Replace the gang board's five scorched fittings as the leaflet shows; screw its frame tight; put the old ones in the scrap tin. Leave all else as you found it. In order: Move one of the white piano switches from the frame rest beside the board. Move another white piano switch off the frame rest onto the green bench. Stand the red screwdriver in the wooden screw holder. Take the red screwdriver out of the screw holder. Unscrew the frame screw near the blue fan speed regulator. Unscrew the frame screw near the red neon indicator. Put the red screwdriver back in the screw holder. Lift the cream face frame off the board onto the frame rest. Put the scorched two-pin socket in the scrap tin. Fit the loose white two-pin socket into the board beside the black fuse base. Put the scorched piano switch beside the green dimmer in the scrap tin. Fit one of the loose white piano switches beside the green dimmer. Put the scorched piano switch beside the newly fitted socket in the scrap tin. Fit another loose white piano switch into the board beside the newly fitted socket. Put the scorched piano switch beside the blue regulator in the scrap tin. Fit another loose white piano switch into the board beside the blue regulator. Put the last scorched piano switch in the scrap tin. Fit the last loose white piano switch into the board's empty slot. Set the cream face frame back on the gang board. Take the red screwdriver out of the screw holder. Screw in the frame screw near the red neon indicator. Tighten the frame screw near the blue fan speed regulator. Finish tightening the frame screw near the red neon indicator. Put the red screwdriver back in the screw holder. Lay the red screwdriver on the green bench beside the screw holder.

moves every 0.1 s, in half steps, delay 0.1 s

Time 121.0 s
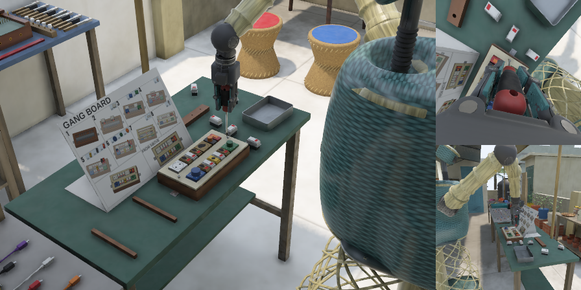C536 R506727631500600500597500474029e594604681

R501498498500396500500e512536525
R500500497500394500500
R498500499500394500500e507534522
R500500500500394500500
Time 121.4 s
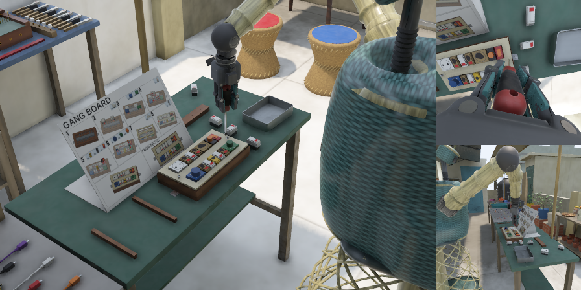C536 R506727631500600500586500550029e596612687

R500498500500394500500e509532519
R501498498500394500500
R501500498500418500500
R501500498500462500500
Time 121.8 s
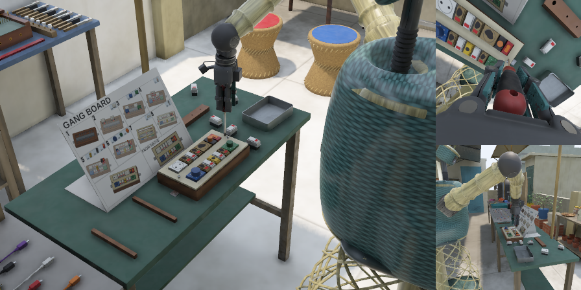C536 R506727631500600500524500597029e598619691

R501500498500490500500
hold
hold
R507496497
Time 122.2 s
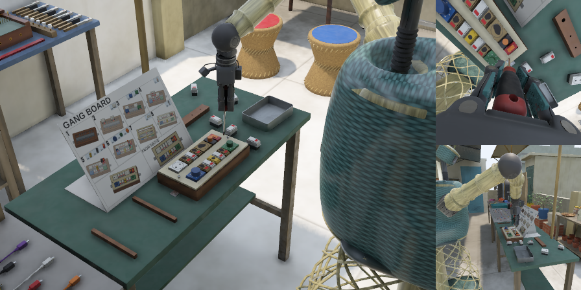C536 R506727631500600500507500600028e598620691

R514494498500508500500
R511496495500542500500e506494499
R502498494500580500500e494484491
R496500492500600500500
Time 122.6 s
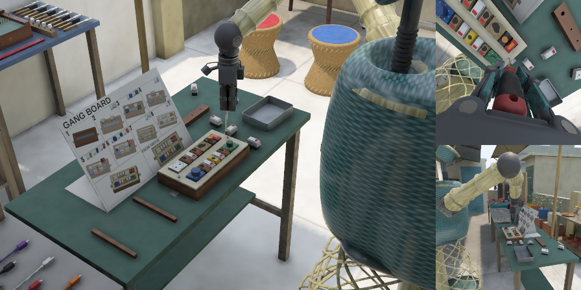C536 R508727630500600500520500598028e600619691

R493498493500604500500e485470480
R495498494500604500500e485470480
R493498495500606500500e486468478
R492500497500606500500e486466475
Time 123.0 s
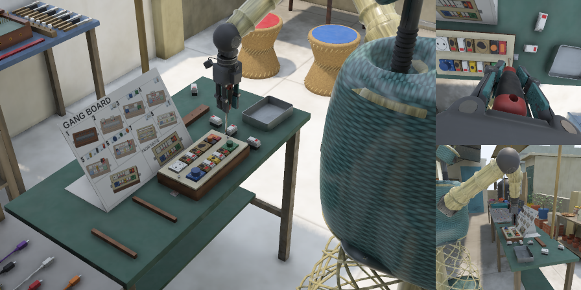C536 R507727629500600500582500557028e597613687

R492500497500606500500e485464472
R494498498500606500500e485460470
R494498501500608500500
R493498503500610500500e484458464
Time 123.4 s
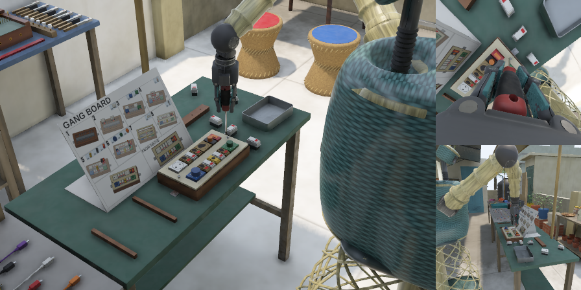C536 R506727629500600500598500480028e593605681

R493500503500612500500
R494498505500612500500e484456457
R497498508501610498500e485456455
R500498507501610498500e481452450
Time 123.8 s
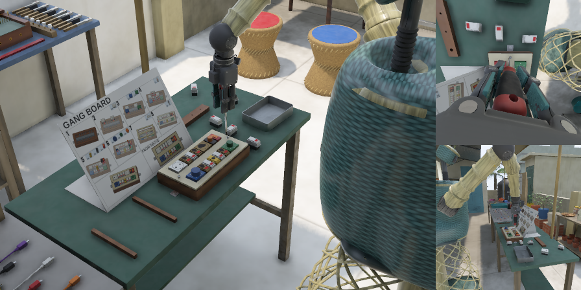C536 R504727630500600500551500414028e590595673

R501500506502610501500
R501500506502612501500e478448438
R504498505500612500500
R505498506500610500500
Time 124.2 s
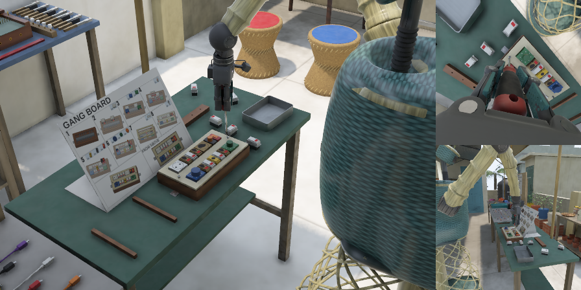C536 R504727632500600500470500405028e585585660

R507500505501610498500e472454422
R506500502501610498500e471460423
R507498500500612500500
R507498500500612500500
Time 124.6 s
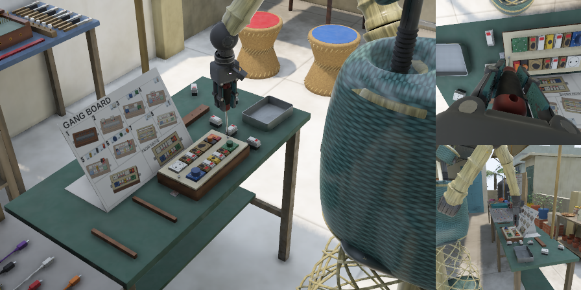C536 R506727633500600500409500458028e579575644

R508498499501610498500e467470418
R508500496501610498500
R506500495500610500500
R506500495500610500500e469486419
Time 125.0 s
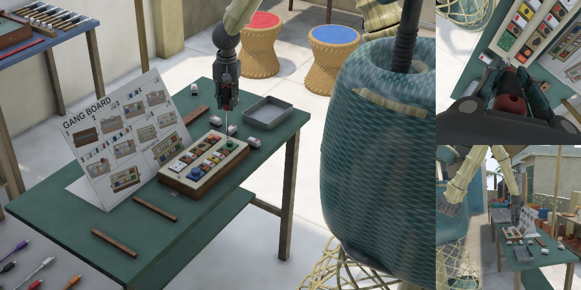C536 R507727633500600500408500540028e572568626

R506498492501610498500e469490422
R503500492501610498500e468492421
R501500491500610500500e465496421
R500500493500584500500e474498440
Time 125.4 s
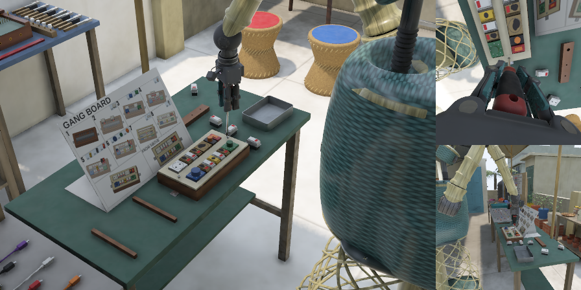C536 R508727631500600500468500595028e565565608

R501498496500540500500
R501498498500510500500
R502500501
hold
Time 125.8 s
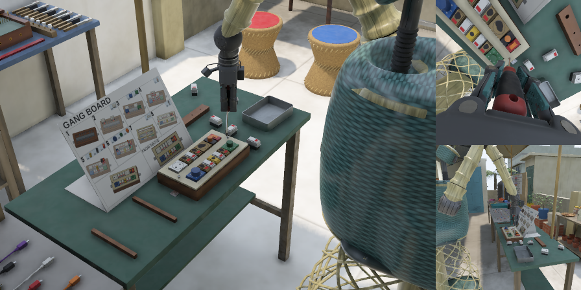C536 R508727631500600500507500600028e561565600

hold
R503502500
R503506500e490504490
R502512501e483508486
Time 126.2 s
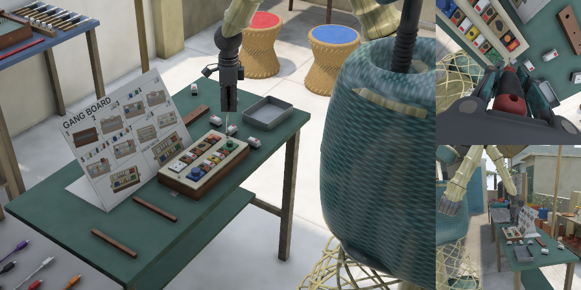C536 R509727631500600500506500600028e561565600

R500512500
hold
R500512500
hold
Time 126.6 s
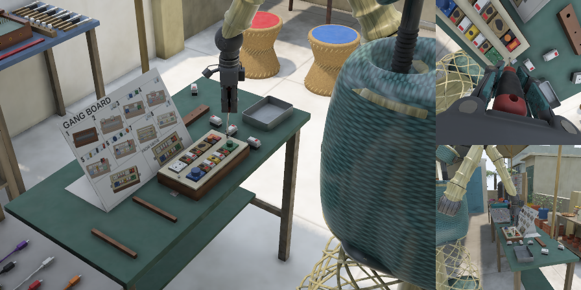C536 R509728631500600500506500600028e560566598

hold
R500502500
R499494502
hold
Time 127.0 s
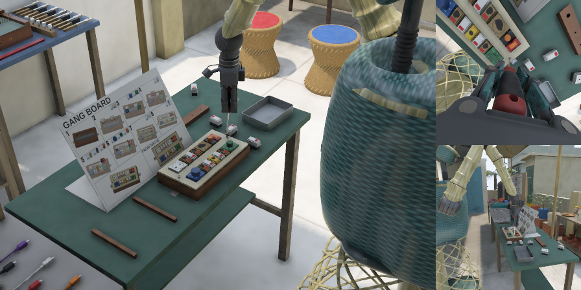C536 R509728631500600500506500600028e560566598

R500498500
R500508497
R498514499
R500510500
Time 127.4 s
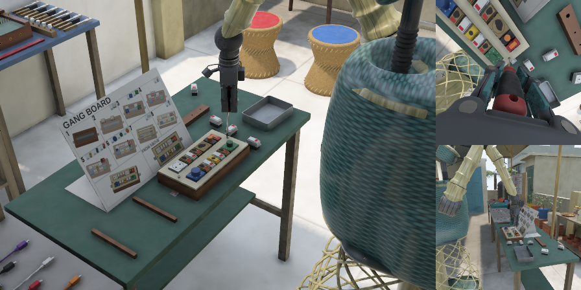C536 R509728631500600500506500600028e560566598

hold
hold
hold
R498500499
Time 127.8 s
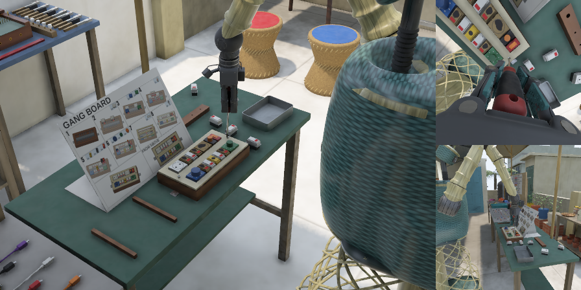C536 R509728631500600500506500600028e560566598

R500490497
R501478498
R501468498
R500468500
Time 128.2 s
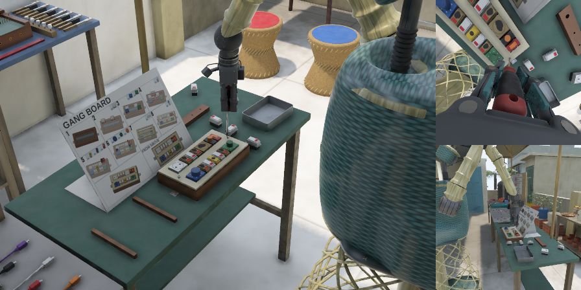C536 R509726631500600500506500600028e561565596

R499474502
R500486500
hold
R500498500
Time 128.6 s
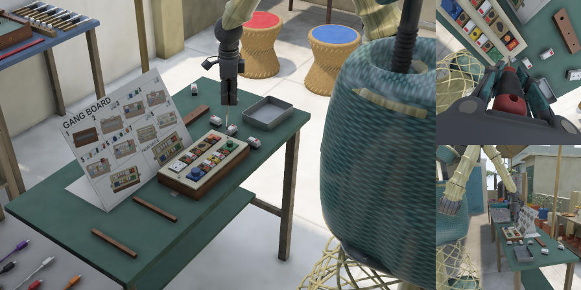C536 R509720631500600500506500600028e564563594

hold
R500500500
R503506500
R504512501
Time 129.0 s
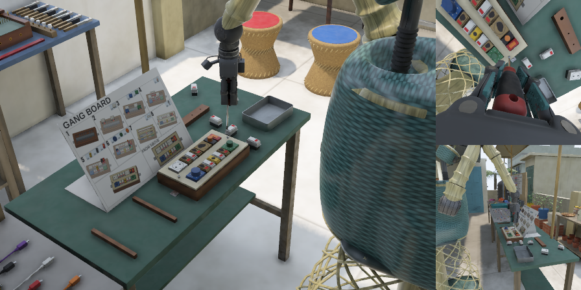C536 R509720631500600500506500600028e565563594

R502520501
R500524500e484512516
R500524500e485510514
R500518500e488508511
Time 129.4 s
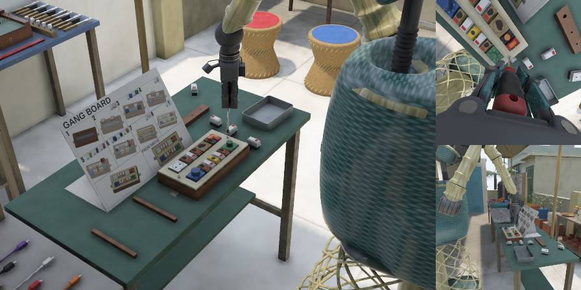C536 R509724631500600500506500600028e562564596

R501510498e492506504
Re497502500
hold
hold
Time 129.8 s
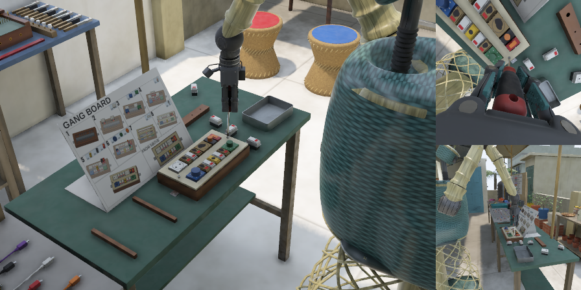C536 R509727631500600500506500600028e560566598

R500488500
R498480499
R498486499
R497500500
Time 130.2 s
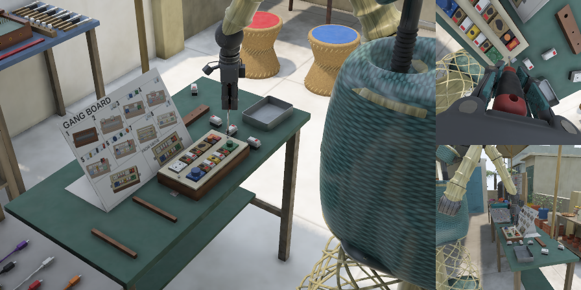C536 R509725631500600500506500600028e562564597

R496512502
R499516502
hold
hold
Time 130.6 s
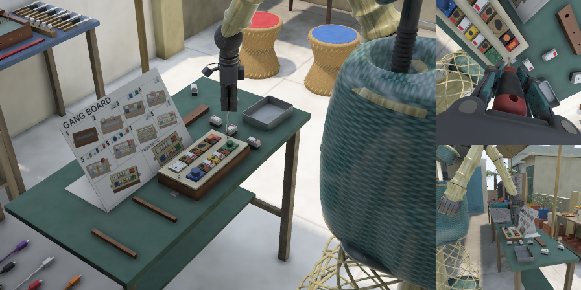C536 R509727631500600500506500600028e560565597

hold
hold
R498490499
R500482500
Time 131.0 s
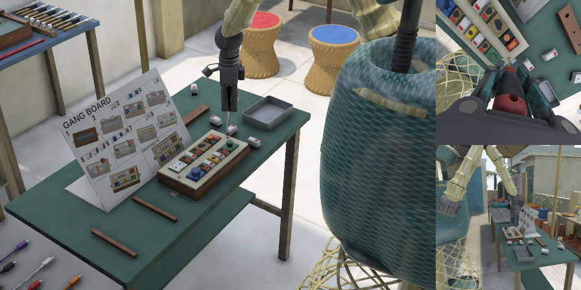C536 R509727631500600500506500600028e560566597

R502486497
R503500495
R501510496
R500514497
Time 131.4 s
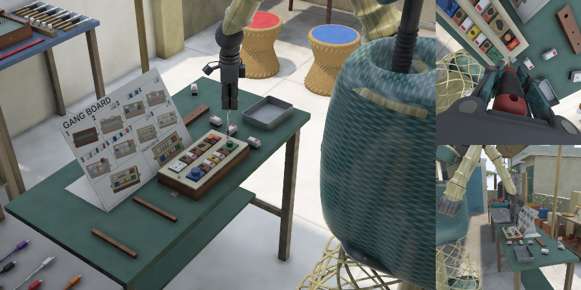C536 R509725631500600500506500600028e561564596

R500510500
hold
hold
hold
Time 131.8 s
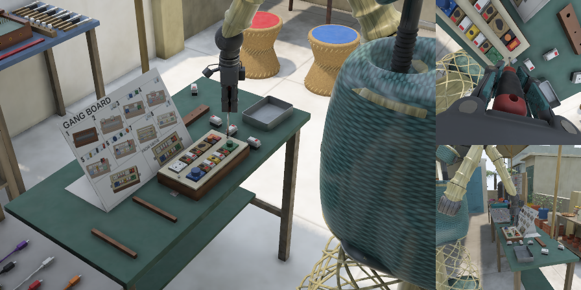C536 R509727631500600500506500600028e560566597

R501488498e510494500
R501480498e515490496
R502486501e510494497
R502500504500502500500e500502503
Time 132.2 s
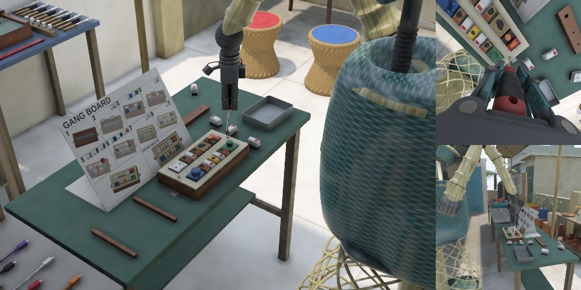C536 R509725631500600500506500600028e562564596

R501512506e494506508
R500516503e490508508
Re492504504
hold
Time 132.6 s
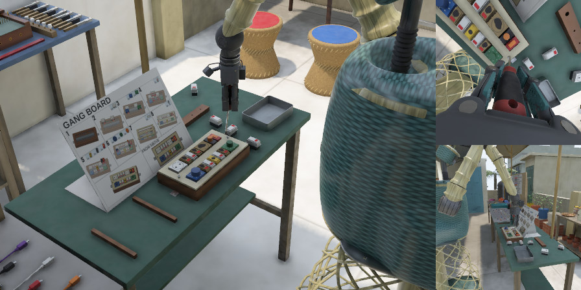C536 R510727631500600500507500600028e561565598

hold
hold
R495478504500494500500
R488460511498486499500
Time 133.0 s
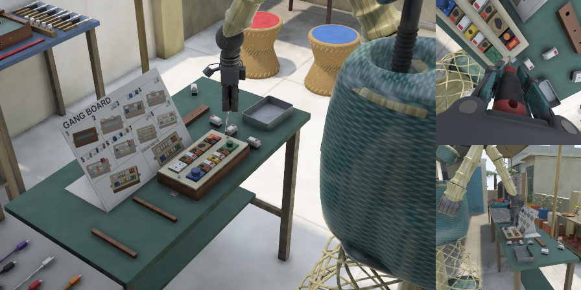C536 R510727631500600500507500600028e560565598

R472466529496466499500
R457488548493448503500e514514591
R446506560490440503500e508528613
R446514560490436503500e503540614
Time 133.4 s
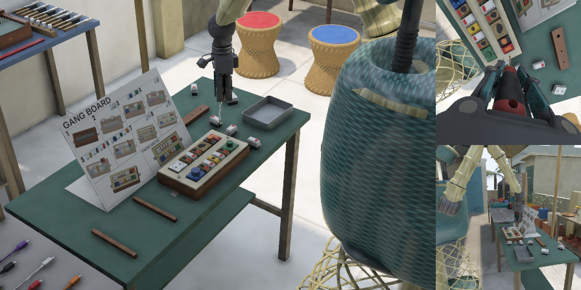C536 R502721639500600496477504597028e565565607

R446512555492436504500e502544612
R445510554494438505500e504548608
R445512557493438507500e504554606
R446514560490436508500
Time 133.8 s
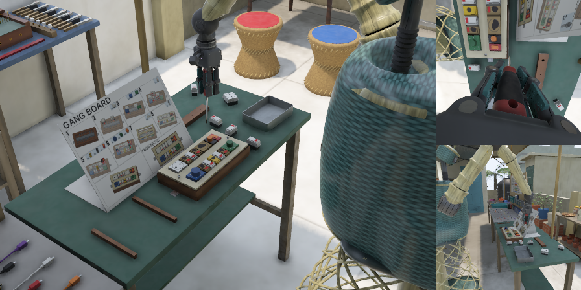C536 R490724651502600490435508575028e565574631

R447512558490436510500
R445510557492438511500
R445510557492438511500
R445512557492438511500e500578580
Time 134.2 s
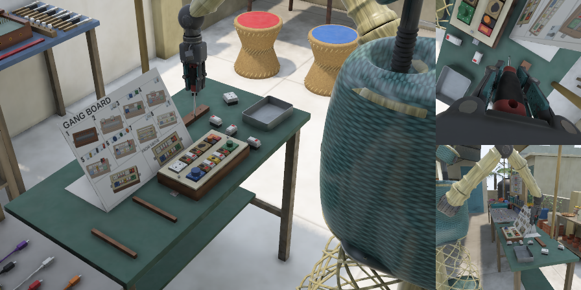C536 R479727665502599484407507536028e566588652

R446516555492440511500e499582575
R450516553492442511500
R458516542492452511500
R469520530494466508500
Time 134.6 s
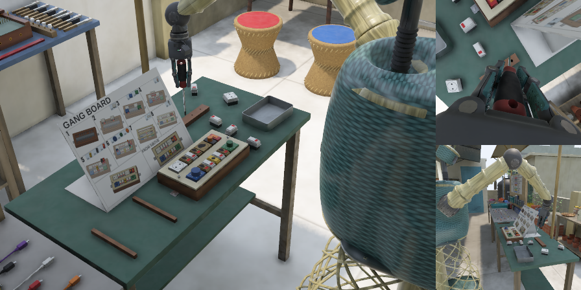C536 R468731677503598478400501491028e565606668

R482528515498480506500
R492532504
R498520499
hold
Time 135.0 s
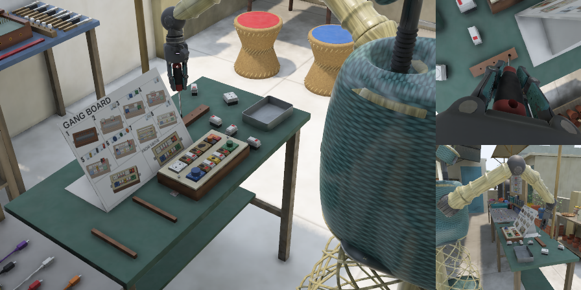C536 R464737680502597477402497479028e562614672

hold
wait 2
R500498497
hold
hold
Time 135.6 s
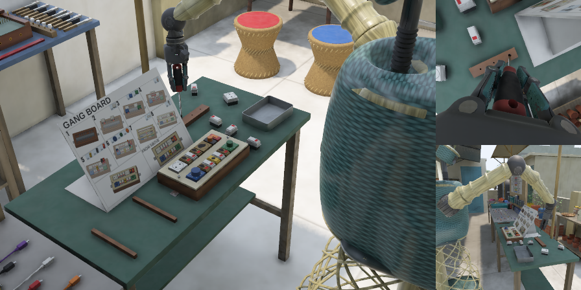C536 R464737680502597477402497479028e562615672

hold
R500508500497498500500
R500518500497496500500
R500522500497498500500
R501520498497500500500
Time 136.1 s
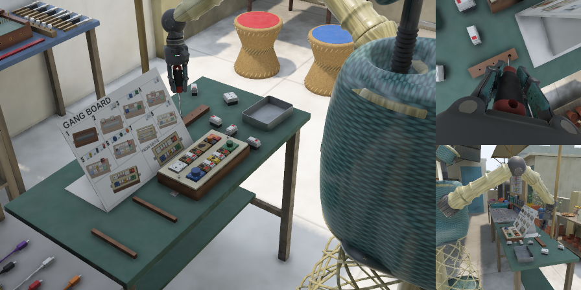C536 R464739680502597476403497478028e561616673

R501520498496500499500
R500520500493500500500
R498520503491500499500
R500518507488500499500e502536521
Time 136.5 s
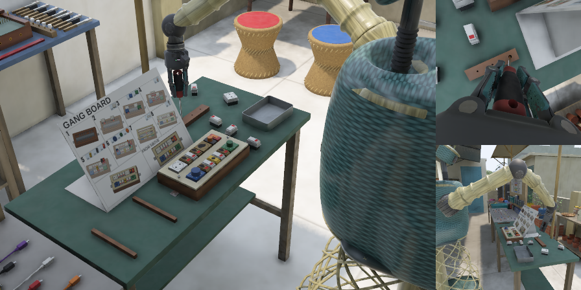C536 R464743680503596472403496478028e561620675

R499508504e505526518
hold
hold
R500502497
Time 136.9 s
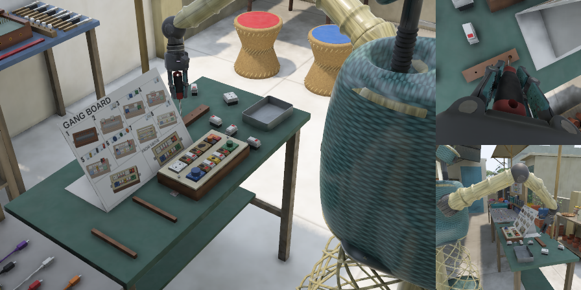C536 R464746681503594467403496478028e561626678

R500502497500500500527
R500502500500500500500
R500502500
hold
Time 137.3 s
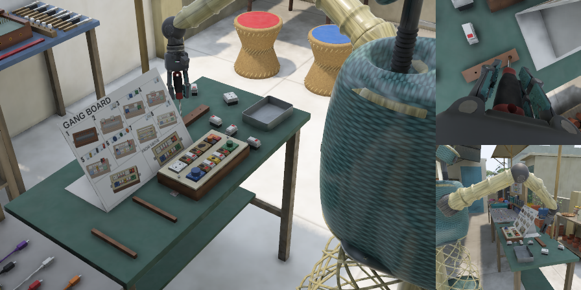C536 R464746681503594467403496478049e561626678

hold
hold
hold
R499480504495504497500
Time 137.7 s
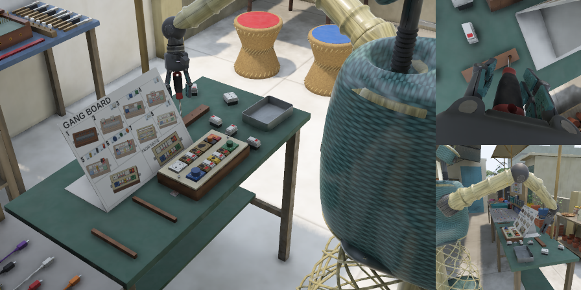C536 R464746681503594467403496478055e561626678

R499460512489508492500
R497454515486510492500
R498462513487510494500
R497478508493506495500
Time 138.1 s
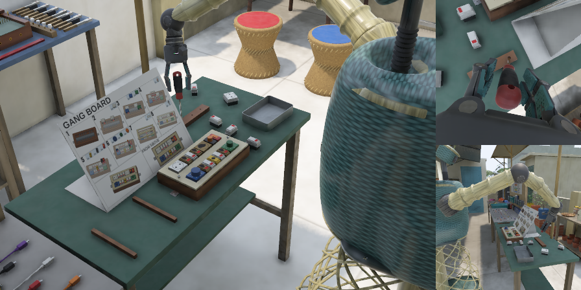C536 R464739683505591460401499484055e562626679

hold
hold
R501500498500500500460
R501498498498500499460
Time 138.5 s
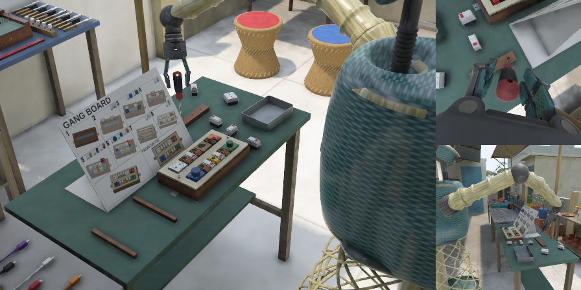C536 R464737684506591458401500486056e562626679

R501498498500500500460
R500500497500500500463
hold
hold
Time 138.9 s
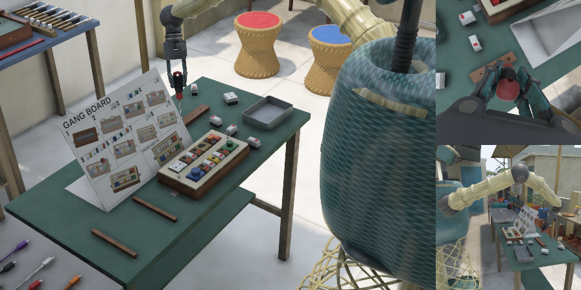C536 R464737684506590457401500486030e562626679

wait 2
R499482509
R498462516
R504450512504506498500e514476498
R510450500506514495500
